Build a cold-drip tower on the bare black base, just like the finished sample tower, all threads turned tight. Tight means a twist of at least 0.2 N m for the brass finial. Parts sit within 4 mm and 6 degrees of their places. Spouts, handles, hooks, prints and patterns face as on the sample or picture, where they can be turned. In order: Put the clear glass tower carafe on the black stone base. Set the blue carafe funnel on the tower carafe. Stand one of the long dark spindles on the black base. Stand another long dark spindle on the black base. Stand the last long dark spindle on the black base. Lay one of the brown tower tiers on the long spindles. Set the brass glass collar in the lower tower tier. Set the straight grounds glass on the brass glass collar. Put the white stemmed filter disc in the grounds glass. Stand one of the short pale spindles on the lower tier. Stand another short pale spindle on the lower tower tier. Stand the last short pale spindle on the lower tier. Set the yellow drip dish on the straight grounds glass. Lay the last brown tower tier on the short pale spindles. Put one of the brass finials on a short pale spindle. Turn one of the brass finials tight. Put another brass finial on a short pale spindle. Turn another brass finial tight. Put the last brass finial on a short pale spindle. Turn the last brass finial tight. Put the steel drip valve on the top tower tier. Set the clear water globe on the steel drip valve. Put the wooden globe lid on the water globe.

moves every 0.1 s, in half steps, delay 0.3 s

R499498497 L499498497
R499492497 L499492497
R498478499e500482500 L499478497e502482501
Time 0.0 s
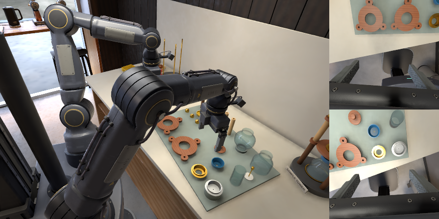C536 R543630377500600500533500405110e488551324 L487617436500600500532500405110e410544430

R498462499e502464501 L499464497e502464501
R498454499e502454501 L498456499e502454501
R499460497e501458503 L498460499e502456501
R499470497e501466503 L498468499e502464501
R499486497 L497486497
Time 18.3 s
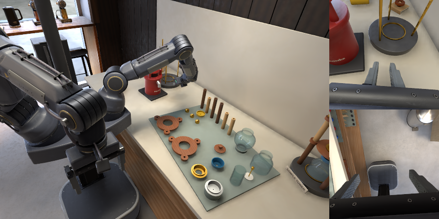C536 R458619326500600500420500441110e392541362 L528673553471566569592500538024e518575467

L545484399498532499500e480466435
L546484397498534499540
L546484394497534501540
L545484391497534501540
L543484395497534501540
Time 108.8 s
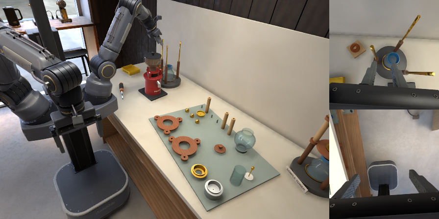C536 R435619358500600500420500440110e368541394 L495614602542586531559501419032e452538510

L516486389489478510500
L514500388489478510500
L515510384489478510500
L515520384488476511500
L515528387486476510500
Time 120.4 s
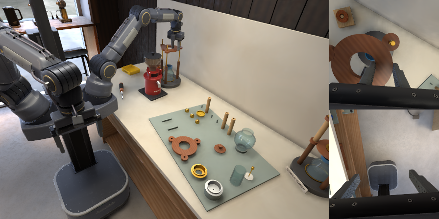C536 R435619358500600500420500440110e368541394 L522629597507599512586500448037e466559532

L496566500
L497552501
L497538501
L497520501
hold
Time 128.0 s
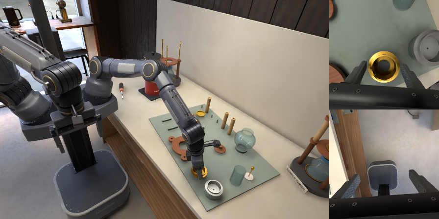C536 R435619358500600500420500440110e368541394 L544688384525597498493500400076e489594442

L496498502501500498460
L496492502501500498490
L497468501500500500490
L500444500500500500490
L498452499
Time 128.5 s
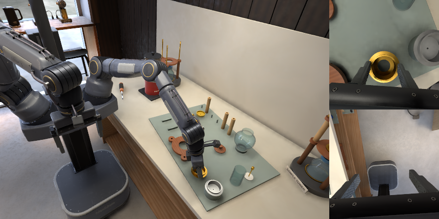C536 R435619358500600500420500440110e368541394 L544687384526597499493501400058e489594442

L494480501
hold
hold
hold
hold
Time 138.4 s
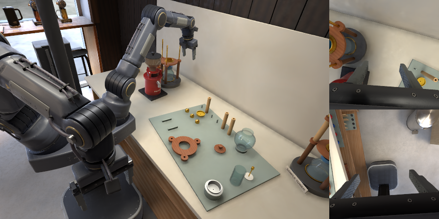C536 R467619313500600500419500441110e400541350 L545624557518597519571501430069e488550485

hold
hold
hold
hold
hold
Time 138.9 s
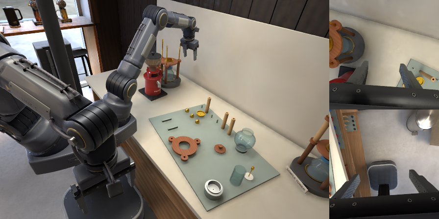C536 R467619313500600500419500441110e400541349 L545624557518597519572500430069e488550485

L510502454
L524506409
L538510387
L543514395
L550518399500504500500
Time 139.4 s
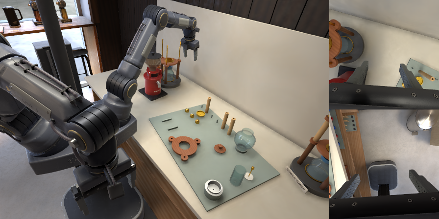C536 R467619313500600500419500441110e400541349 L547625550518597518571500430069e488546479

L556518400501508498500
L560518401501510498500
L562518402501512498500
L560518405502514497500
L561518406502514497500e519510496
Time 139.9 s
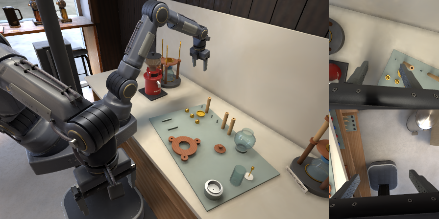C536 R467619313500600500419500441110e401541349 L560629523519596519569501428069e489543471

L560518405502514497500
L558518404500514496500
L551520400500514496500
L548518398502514497500
L541520394502514497500
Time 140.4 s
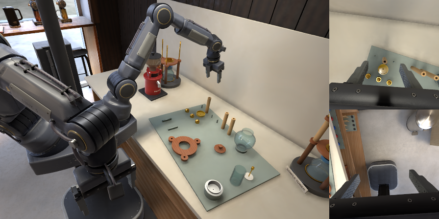C536 R467619313500600500419500441110e400541349 L577635497523595518560501420069e495545469

L533520391502514497500
L521520392500514496500
L512520387500514496500e523510479
L501522390501514498500
L496520386502514497500
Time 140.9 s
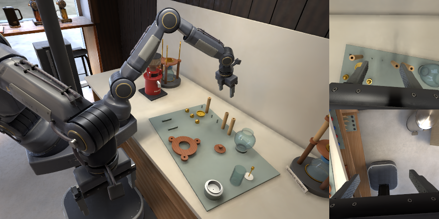C536 R467619313500600500419500441110e400541349 L589641469528594517549501413069e503549463

L487520385500514496500
L483520385500514496500
L478520389499514497500
L475520390499514497500
L472520388500514496500
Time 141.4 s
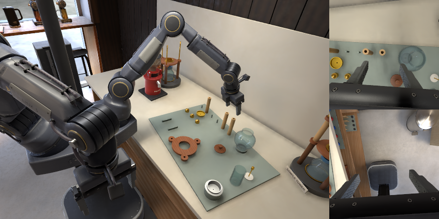C536 R467619313500600500419500441110e400541349 L588647439533593514538500407069e507550455

L472522388502514497500e521516456
L474522387502514497500
L481522388500514496500
L486522387500514496500
L490524385499514497500
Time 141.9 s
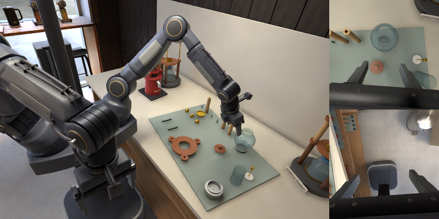C536 R467619313500600500419500441110e400541349 L582653410537592511526501403069e512553443

L496528386499514497500
L503528398500514496500
L503518436
hold
hold
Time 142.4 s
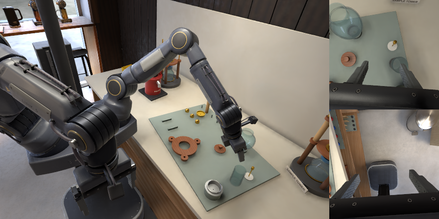C536 R467619313500600500419500441110e400541349 L580660380541591506513501401069e518562426

L498498503
L500506500
L506540499e519528493
L512572500
L513576501
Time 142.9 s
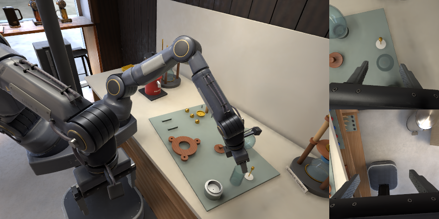C536 R467619313500600500419500441110e400541349 L581662374542591505511501401069e519564424

L512552500
L504524500
hold
hold
L497496501498500499460
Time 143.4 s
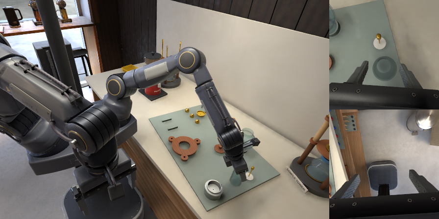C536 R467619313500600500419500441110e400541349 L584677374542591505511501401069e524574420

L497496501500500500460
L497498501500500500460
hold
L497498501500500500460
L496498502500500500460
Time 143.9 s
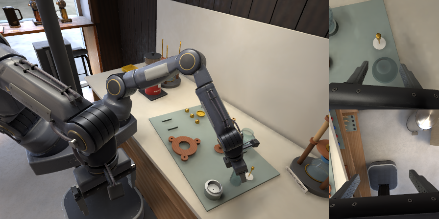C536 R467619313500600500419500441110e400541349 L584677374542591505511501401069e524573420

L497492501500500500490
L497468501500500500490
L498444499500500500490
L497456501
L497480501
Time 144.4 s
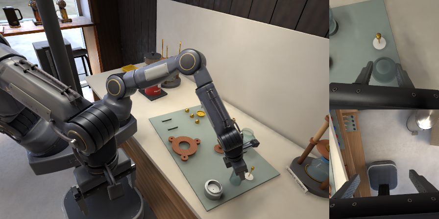C536 R467619313500600500419500441110e400541349 L584677374542591505511500401049e523572421

hold
hold
hold
hold
L481468533500492500500
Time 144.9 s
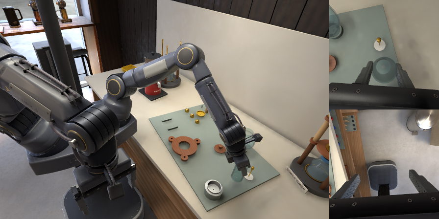C536 R467619313500600500419500441110e400541349 L584670374542591505511500401049e522569422

L467440567500482500500
L466434592498478499500e464436560
L474450602500478500500e469450561
L483460610500478500500
L488466613502478501500
L491470612502480501500
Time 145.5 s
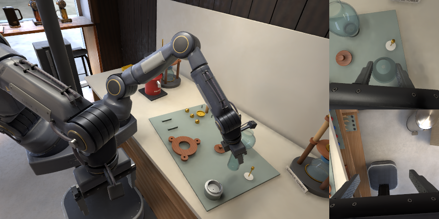C536 R467619313500600500419500441110e400541349 L579660389541591509523500403049e515557433

L493472612500480500500
L496472616500478500500
L497474617500478500500
L500476616501478498500
L500478613501478498500
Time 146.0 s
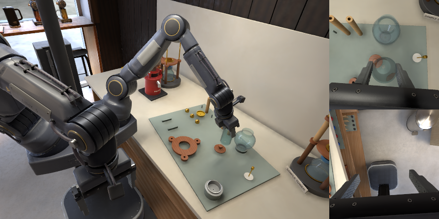C536 R467619313500600500419500441110e400541349 L577652418538591517541500409049e506548446

L498476615502478501500
L498476615500478500500
L498480612500478500500
L497480614501480498500
L495480617501478498500e488498526
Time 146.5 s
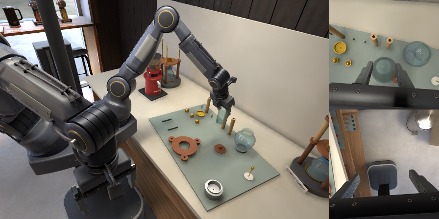C536 R467619313500600500419500441110e400541349 L578646449534591525558500419049e499543455

L492478618500478500500
L486482612500480500500
L484480611501480498500
L481480613501478498500
L476480613500478500500
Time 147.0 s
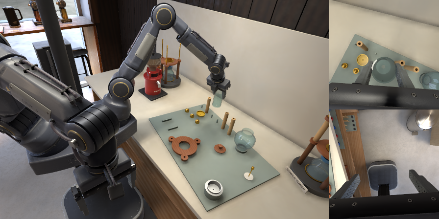C536 R467619313500600500419500441110e400541349 L577642479529591531573500432049e496543461

L470482611502478501500
L466482611502478501500
L459482609500478500500
L455482609500480500500
L452482602501480498500
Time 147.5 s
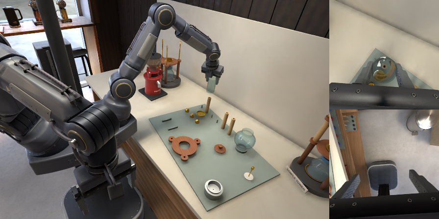C536 R467619313500600500419500441110e400541349 L571637508522591536585500447049e495544465

L449482603501478498500e496510528
L445482602500478500500
L440484602500478500500
L438484598500480500500
L435484599501478498500
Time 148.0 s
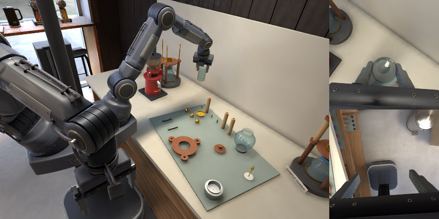C536 R467619313500600500419500441110e400541349 L560633537515591540594500465049e494546472

L435486596503478499500
L433486595502480501500
L432486592500482500500
L431486594500484500500
L430488593
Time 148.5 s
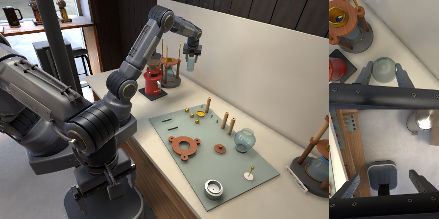C536 R467619313500600500419500441110e400541349 L544630563507590542599500484049e495551480

L435490584e479530555
L457494553501500498500
L483496520
hold
hold
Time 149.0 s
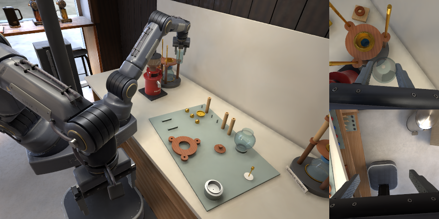C536 R467619313500600500419500441110e400541349 L527627586503591542600500493049e491558493

hold
hold
L471486531
L445480565
L429492583
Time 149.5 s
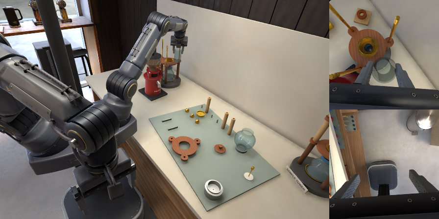C536 R467619313500600500419500441110e400541349 L526627587503590542600500493049e491558493

L435508577
L458508547
hold
L498496499
L499498497
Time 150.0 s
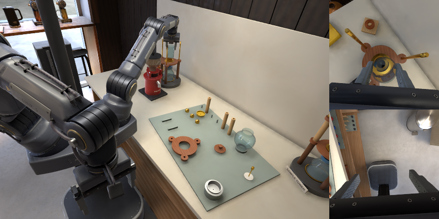C536 R467619313500600500419500441110e400541349 L512627604503591542600500493049e486568505

hold
hold
L498506499
L498516499
L499522497
L501520498
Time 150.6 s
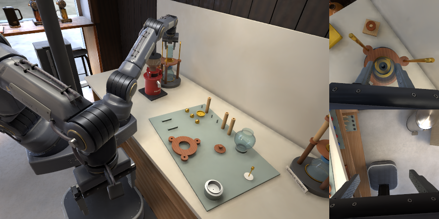C536 R467619313500600500419500441110e400541349 L512627604503590543600500493049e486568505

L498510499
L496504500
hold
L497500498
L498510499
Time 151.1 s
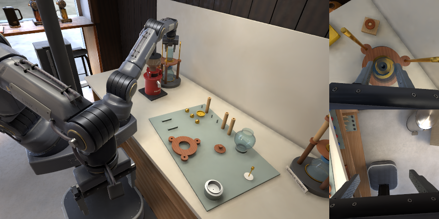C536 R467619313500600500419500441110e400541349 L513631604503590542600500493049e486568505

L500518500
L497516501
hold
L497498498
L498498496
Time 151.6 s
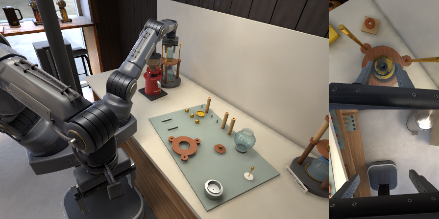C536 R467619313500600500419500441110e400541349 L513634604503591542600500493049e487569505

L497502498
L497504501
L497504501
hold
hold
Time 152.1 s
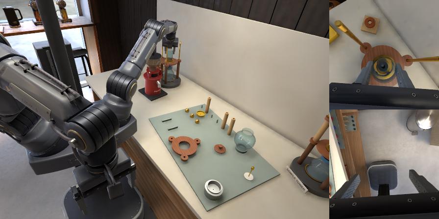C536 R467619313500600500419500441110e400541349 L512635604503590543600500493049e487569505

hold
hold
L498500499
L498504499500498500511
hold
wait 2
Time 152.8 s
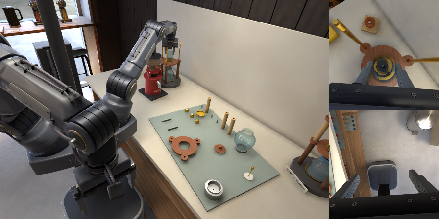C536 R467619313500600500419500441110e400541349 L512636604503590543600500493049e487570505

L497494498
L495466492
L501434484
L517416473
L536418461
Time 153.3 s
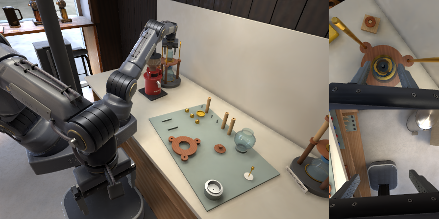C536 R467619313500600500419500441110e400541349 L512634603503591542600500494060e487568505

L559438445
L573466433
L579488424
L576498418499502502500
L568508411497506501500
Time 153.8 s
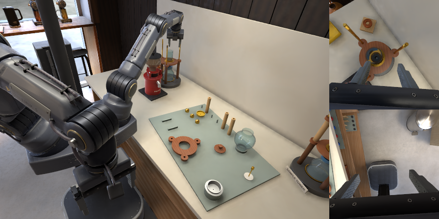C536 R467619313500600500419500441110e400541349 L524617592503590543600500494060e490560495

L560512408496512500500
L559516403493514500500
L554516404493516500500
L553518401492516502500
L550518399492516502466
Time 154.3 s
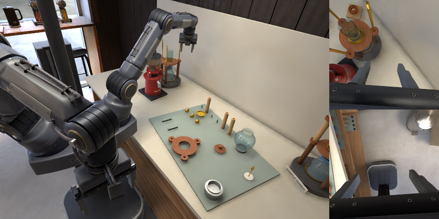C536 R467619313500600500419500441110e400541349 L542619568505592540599500487060e495552482

L550518399493516500500
L547518400493516500500
L545520398492516502500
L541520401493516503500
L542522396493516503500
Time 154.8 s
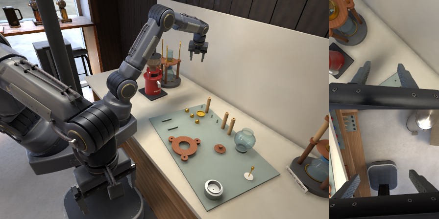C536 R467619313500600500419500441110e400541349 L556625541510594533596500472048e495547472

L539520397492516502500
L537520396492516502500
L534520394493516503500
L534520394493516503500
L531520394493516503500
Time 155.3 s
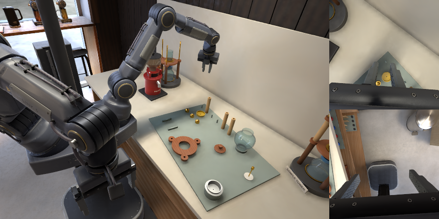C536 R467619313500600500419500441110e400541349 L568631514511596525591500458026e496545467

L531522392493518503500
L527522394493516503500
L525520393493516503500e521510489
L523520392493516503500e524514489
L522522393495516504500e527516484
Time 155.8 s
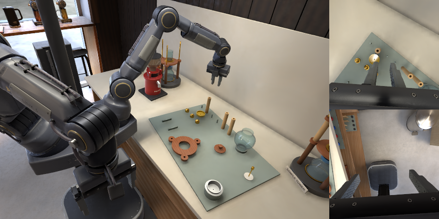C536 R467619313500600500419500441110e400541349 L577637486512598518584500445026e500546462

L522522391495516504500
L520520390495516504500
L519520391493516503500
L520520394493516503500
L518522393495516504500
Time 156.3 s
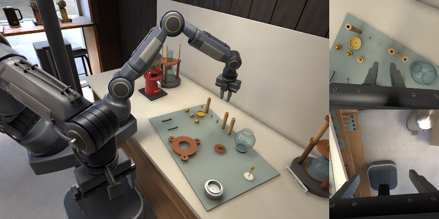C536 R467619313500600500419500441110e400541349 L583643457510599512575501433026e507550457

L519522391495516504500
L519520391495516504500
L519520391495516504500
L518522393497512505500e540552455
L521522395498508503500
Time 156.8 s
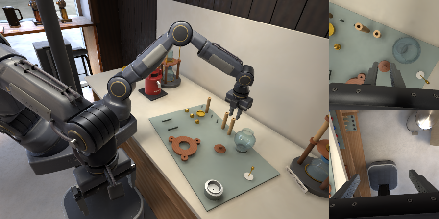C536 R467619313500600500419500441110e400541349 L589649428507600506564500423026e517558448

L523524392
L522522393
L524524395
L527528397
L526530406
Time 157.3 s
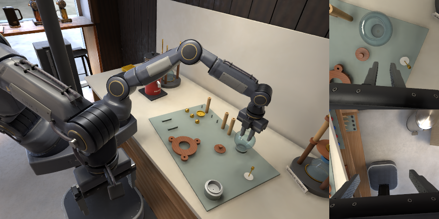C536 R467619313500600500419500441110e400541349 L595655399505600505559501419026e526573432

L514518440
L504504479
hold
L498496503
hold
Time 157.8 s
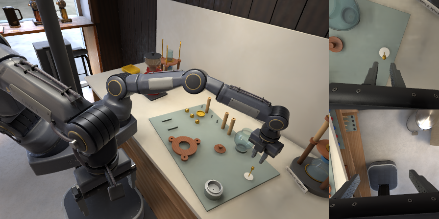C536 R467619313500600500419500441110e400541349 L600661380505600505559501419026e530590416

hold
hold
L494496501
hold
hold
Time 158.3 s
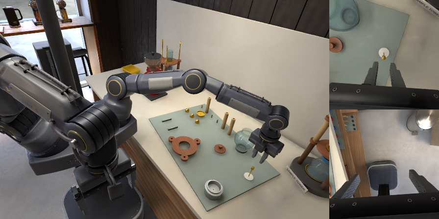C536 R467619313500600500419500441110e400541349 L601661380505600504559501419026e530590416

hold
L497542501
L498580503
L496582502
L497552501
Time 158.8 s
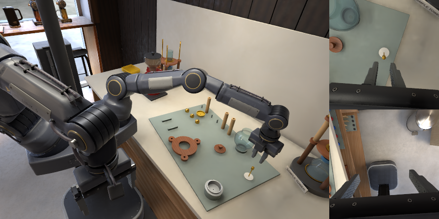C536 R467619313500600500419500441110e400541349 L600664380505600504559500419026e530591416

L497526501
hold
L497498501
L496498502498500499474
hold
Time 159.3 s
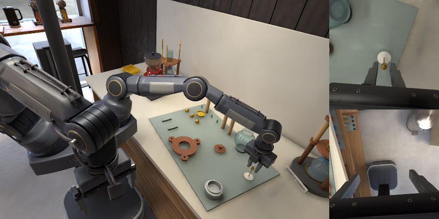C536 R467619313500600500419500441110e400541349 L601677381505600504559501419026e531598415

L497496501
hold
hold
hold
L497492501
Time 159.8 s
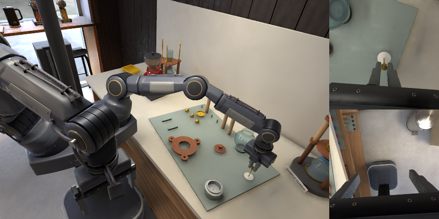C536 R467619313500600500419500441110e400541349 L600677381505600504559500419011e531597416

L497468501
L497446501
L494454501
L494482501
hold
hold
